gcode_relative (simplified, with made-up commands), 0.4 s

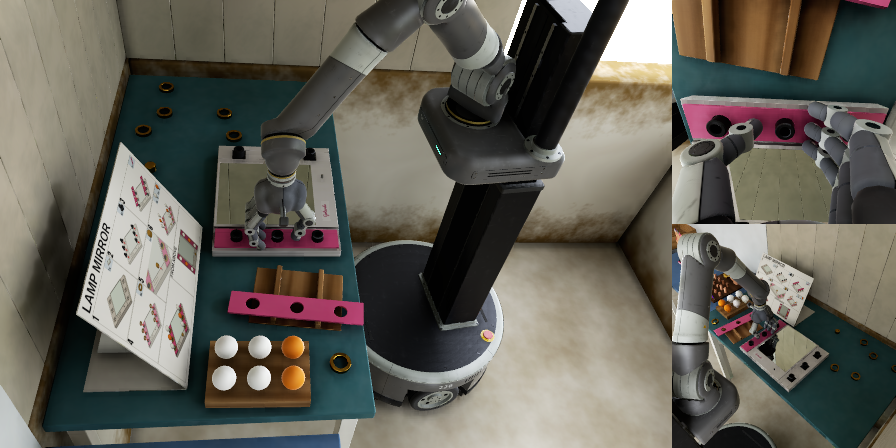R 553 166 895, 0 0 -100, 99 -14 0, 57, tips 0 -42 176, 30 40 178, 0 39 178, -30 39 178. Base. Camera 731 1059 1923, -23 -64 -73, -97 22 11

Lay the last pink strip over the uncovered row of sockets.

G91 G1 X-2.8 Y43.1 Z28.0 A0.0 B-0.2 C18.9 S61.2
M100 (thumb) 0.0 0.6 -1.4
M100 (middle) 0.0 -2.9 -1.2
M100 (ring) 0.0 -1.1 -1.1
